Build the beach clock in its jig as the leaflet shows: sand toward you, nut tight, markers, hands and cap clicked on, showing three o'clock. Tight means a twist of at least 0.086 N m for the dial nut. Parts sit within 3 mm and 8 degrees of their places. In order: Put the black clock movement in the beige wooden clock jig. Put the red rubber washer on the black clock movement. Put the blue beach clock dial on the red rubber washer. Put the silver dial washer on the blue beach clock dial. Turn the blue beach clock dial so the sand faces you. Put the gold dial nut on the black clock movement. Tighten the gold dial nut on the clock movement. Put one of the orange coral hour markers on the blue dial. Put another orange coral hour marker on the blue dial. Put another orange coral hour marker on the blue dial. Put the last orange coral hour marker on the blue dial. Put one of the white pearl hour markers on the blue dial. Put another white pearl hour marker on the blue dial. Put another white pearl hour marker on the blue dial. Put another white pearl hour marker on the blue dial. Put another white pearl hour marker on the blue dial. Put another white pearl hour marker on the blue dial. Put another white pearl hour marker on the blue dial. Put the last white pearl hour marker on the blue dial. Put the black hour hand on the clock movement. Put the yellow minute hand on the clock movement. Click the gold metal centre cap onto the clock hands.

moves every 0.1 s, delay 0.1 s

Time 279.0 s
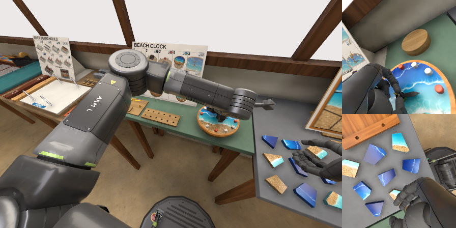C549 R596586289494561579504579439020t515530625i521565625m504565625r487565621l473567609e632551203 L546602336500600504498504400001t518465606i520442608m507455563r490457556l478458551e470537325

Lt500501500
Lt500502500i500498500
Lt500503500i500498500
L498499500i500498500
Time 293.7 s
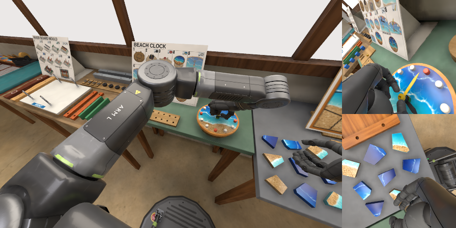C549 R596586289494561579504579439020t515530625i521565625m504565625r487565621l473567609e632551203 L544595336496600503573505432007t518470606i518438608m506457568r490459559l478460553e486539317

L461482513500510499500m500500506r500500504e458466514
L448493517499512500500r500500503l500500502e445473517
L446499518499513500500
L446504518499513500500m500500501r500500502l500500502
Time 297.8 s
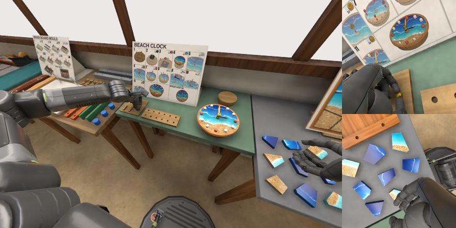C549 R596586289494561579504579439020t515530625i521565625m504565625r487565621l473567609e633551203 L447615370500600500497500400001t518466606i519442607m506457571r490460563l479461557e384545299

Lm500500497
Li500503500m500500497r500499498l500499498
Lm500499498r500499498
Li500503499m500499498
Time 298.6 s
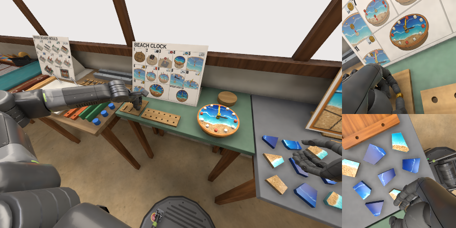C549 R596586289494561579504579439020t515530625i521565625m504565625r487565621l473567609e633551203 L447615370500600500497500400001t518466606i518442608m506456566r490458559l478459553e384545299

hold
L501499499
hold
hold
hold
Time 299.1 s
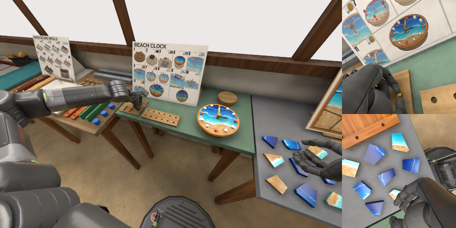C549 R596586289494561579504579439020t515530625i521565625m504565625r487565621l473567609e633551203 L447615370500600500497500400001t518466606i518442608m506456566r490458559l478459553e385545300

L500498499
L500496499
L500492499
L500488499
L502481499
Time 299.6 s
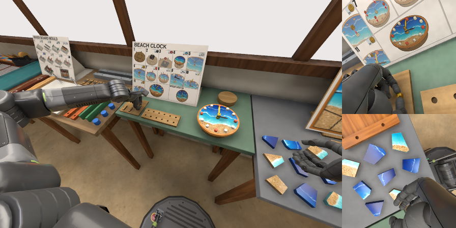C549 R596586289494561579504579439020t515530625i521565625m504565625r487565621l473567609e633551203 L447613369500600500497500400001t518466606i518442608m506456566r490458559l478459553e384545299

L507475497
L524476491e510488510
L541483485e520485520
L552487482e528484526
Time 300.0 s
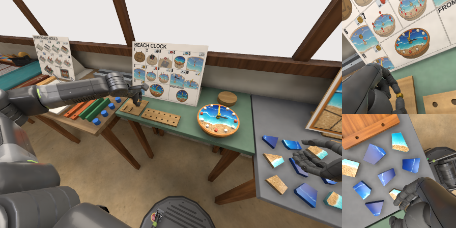C549 R596586289494561579504579439020t515530625i521565625m504565625r487565621l473567609e633551203 L454605368500600500497500400001t518466606i518442608m506456566r490458559l478459553e388541303

L554489481e533486528
L554489481e535485527
L552491480
L552489481
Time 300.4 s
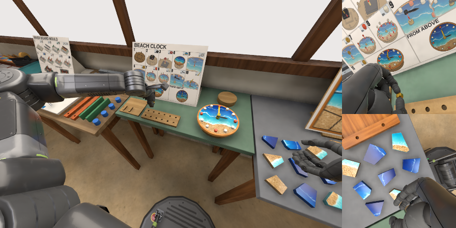C549 R596586289494561579504579439020t515530625i521565625m504565625r487565621l473567609e633551203 L475601360500600500497500400001t518466606i518442608m506456566r490458559l478459553e401535313

L553489481
L552489481e548486520
L553489481e550485517
L552489481e551488514
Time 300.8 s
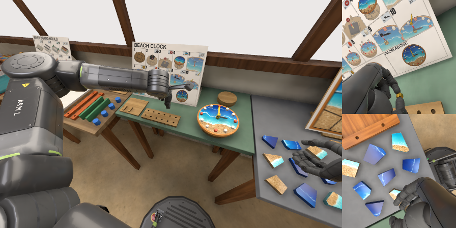C549 R596586289494561579504579439020t515530625i521565625m504565625r487565621l473567609e633551203 L496597353500600500497500400001t518466606i518442608m506456566r490458559l478459553e420530322

L553489481e554490511
L552490481
L552489481
L552491481
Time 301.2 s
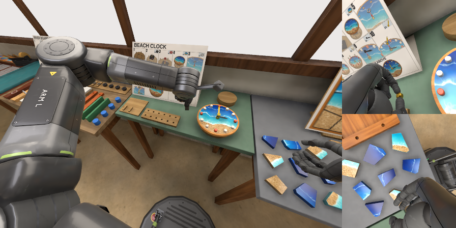C549 R596586289494561579504579439020t515530625i521565625m504565625r487565621l473567609e632551203 L517593346500600500497500400001t518466606i518442608m506456566r490458559l478459553e441527325

L551492481e553497498
L552495481e556497494
L549500482e553501492
L537508487e539507494
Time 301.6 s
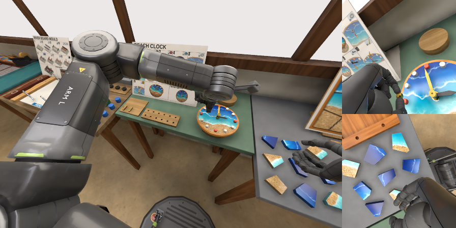C549 R596586289494561579504579439020t515530625i521565625m504565625r487565621l473567609e632551203 L538591338499600500497500400001t518466606i518442608m506456566r490458559l478459553e463526324

L522515492e523511497
L508513496e511508499
hold
hold
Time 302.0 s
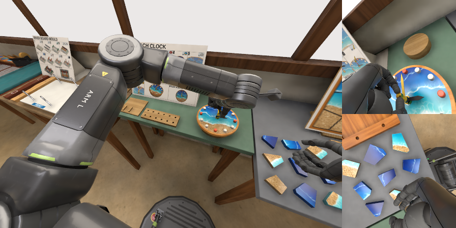C549 R596586289494561579504579439020t515530625i521565625m504565625r487565621l473567609e632551203 L546596336500600500497500400001t518466606i518442608m506456566r490458559l478459553e469529323

hold
hold
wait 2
L498499501
hold
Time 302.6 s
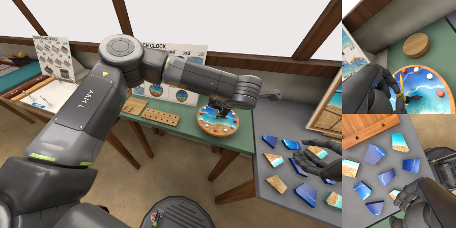C549 R596586289494561579504579439020t515530625i521565625m504565625r487565621l473567609e632551203 L546596336500600500497500400001t518466606i518442608m506456566r490458559l478459553e469529323

L498499500
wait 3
L498500499
L497502499
L497503499
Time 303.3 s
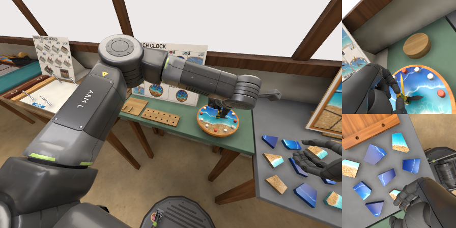C549 R596586289494561579504579439020t515530625i521565625m504565625r487565621l473567609e632551203 L546596336500600500497500400001t518466606i518442608m506456566r490458559l478459553e468529323

L498503500
hold
hold
L499499499t500496498i500502499
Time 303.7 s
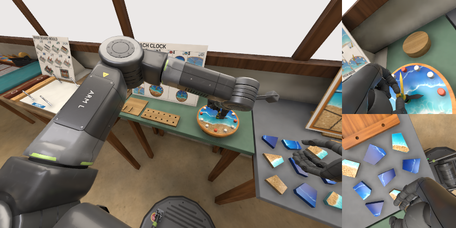C549 R596586289494561579504579439020t515530625i521565625m504565625r487565621l473567609e632551203 L546597336500600500497500400001t518466606i518442608m506456566r490458559l478459553e468530323

hold
hold
Lt501492496i501507497m500500501
Lt502487492i502513493
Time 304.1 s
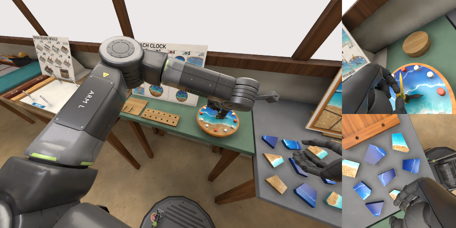C549 R596586289494561579504579439020t515530625i521565625m504565625r487565621l473567609e632551203 L546597336500600500497500400001t517465606i518442608m506456566r490458559l478459553e468530323

Lt503482489i504517489m500500499r500499499
Lt503483490m500500497r500499498l500500498
L499500500i502518489l500499498
L499502500m500499498r500499498
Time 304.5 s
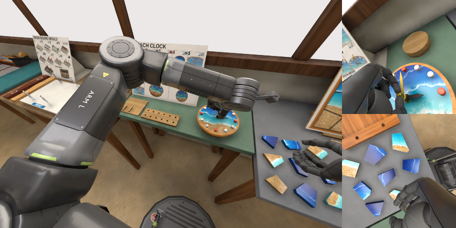C549 R596586289494561579504579439020t515530625i521565625m504565625r487565621l473567609e632551203 L546597336500600500497500400000t518464605i518442608m506456565r490458558l478459552e469530323

L498503499
L498505499
L498506499
L498507499
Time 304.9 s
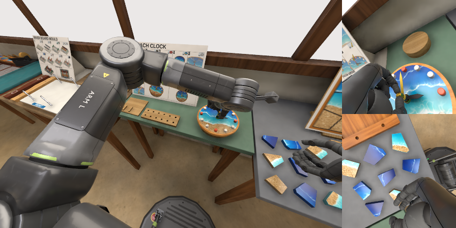C549 R596586289494561579504579439020t515530625i521565625m504565625r487565621l473567609e632551203 L546598336500600500497500400000t518464605i518443608m506455563r490457557l478458551e469531324

L498507499
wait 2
L498503499
L498501499t502487493i503513492m500500499
L498500499t501495498i501505498m500500499
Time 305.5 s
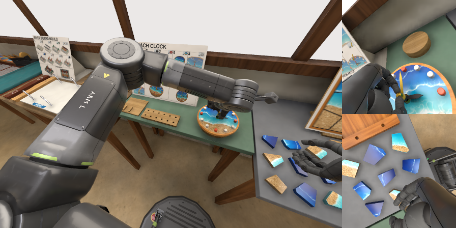C549 R596586289494561579504579439020t515530625i521565625m504565625r487565621l473567609e632551204 L546598336500600500497500400000t518464605i518443608m506455563r490457557l478458551e469531324

Lt500501500i500499500m500500501
Lt500502500m500500501
Lt500503501i500498500
Lt500503501i500498500
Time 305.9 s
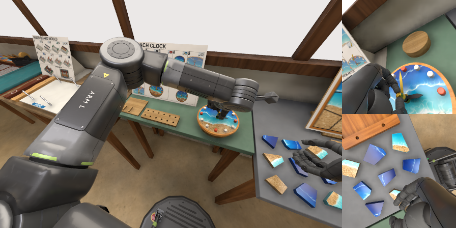C549 R596586289494561579504579439020t515530625i521565625m504565625r487565621l473567609e632551203 L546598336500600500497500400003t518466605i518441608m506455564r490457557l478458551e468531323

Li500498500
Lt500500499
L499496500t500499499i500498499m500501503r500501502l500501502
L498484500t500499500m500501506r500502506l500501503
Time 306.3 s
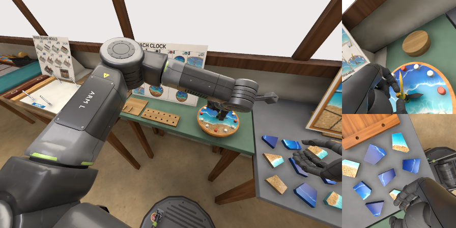C549 R596586289494561579504579439020t515530625i521565625m504565625r487565621l473567609e632551203 L545598336500600500497500400006t518468606i518439608m506455564r490457557l478458551e468531323

L497471501500501500500t500502501i499497500m500502507r500501504l501502505
L491468501500506500500t499508502i498492500m500500506l500500503e484482499
L485474502500512500500t498513500i498488500m500500505r500500502l501502503e475484501
L480482505500517499500t499509500l501501503
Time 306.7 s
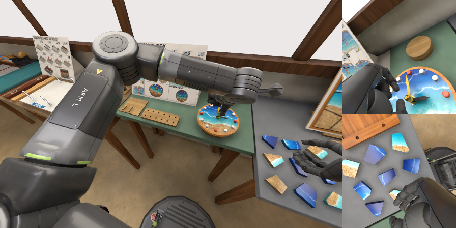C549 R596586289494561579504579439020t515530625i521565625m504565625r487565621l473567609e632551203 L543589336499600500492500400012t517472607i517433608m506456572r490458561l478460556e462525323

L479489506500519499500t499506500r500500502l501501503
L478493506500519500500t500502500r500500502
L477493505500520500500r500500502
L476493505500520500500
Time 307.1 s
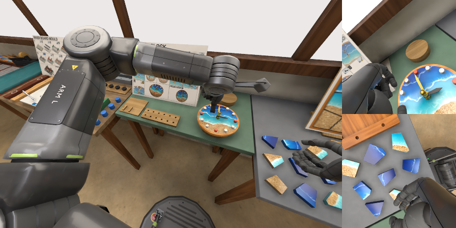C549 R596586289494561579504579439020t515530625i521565625m504565625r487565621l473567609e632551203 L536584338500600500467500406024t516480607i516426608m506456574r490459564l479461559e447525325

L476493506500520500500r500501501
L477493506500519500500r500501501e462503497
L476494506500520500500e463503495
L476494506500520500500
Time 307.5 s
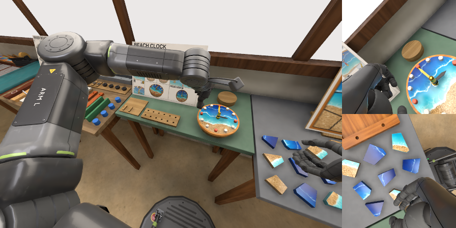C549 R596586289494561579504579439020t515530625i521565625m504565625r487565621l473567609e632551203 L527582341500600500442500418024t516480606i516426608m506456574r490460565l479461559e431526324

L476493506499520500500
L476493506499519500500
L476493506500519500500
L477494506500519500500
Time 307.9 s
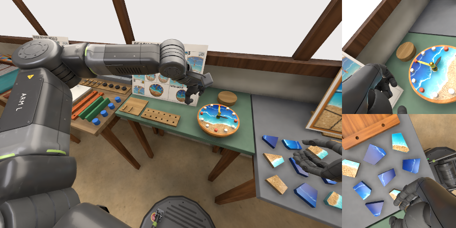C549 R596586289494561579504579439020t515530625i521565625m504565625r487565621l473567609e632551203 L518580343500600500423500437024t516480606i516426608m506456574r490460566l479461559e418529321

L478494505500519500500
L483495504500515500500
L488496503500511499500
L494497501
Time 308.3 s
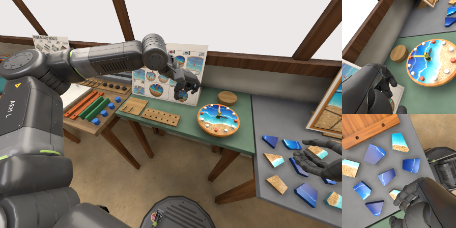C549 R596586289494561579504579439020t515530625i521565625m504565625r487565621l473567609e633551203 L510578345500600500410500456024t516480606i516426608m506456574r490460566l479461559e411533318

L497499500500502500500
hold
hold
L499499499
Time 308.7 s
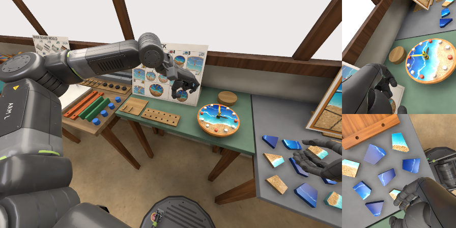C549 R596586289494561579504579439020t515530625i521565625m504565625r487565621l473567609e633551203 L509577346500600500409500459024t516480606i516426608m506456574r490460566l479461559e410533318

hold
hold
L499499498
hold
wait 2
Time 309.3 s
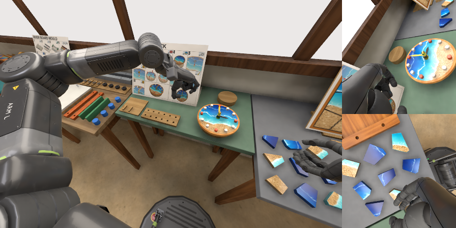C549 R596586289494561579504579439020t515530625i521565625m504565625r487565621l473567609e633551203 L509577345500600500409500459024t516480606i516426608m506456574r490460566l479461559e410533318

hold
hold
hold
hold
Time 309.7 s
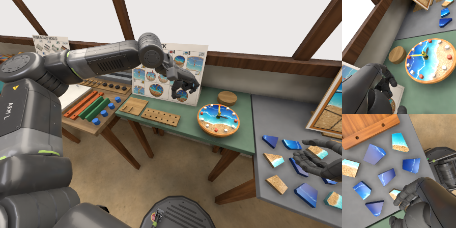C549 R596586289494561579504579439020t515530625i521565625m504565625r487565621l473567609e633551203 L509577345500600500409500459024t516480606i516426608m506456574r490460566l479461559e410533318

hold
hold
hold
hold
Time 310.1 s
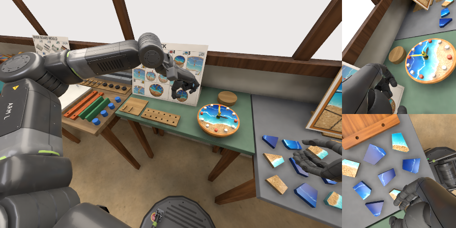C549 R596586289494561579504579439020t515530625i521565625m504565625r487565621l473567609e633551203 L509577345500600500409500459024t516480606i516426608m506456574r490460566l479461559e410533318

done
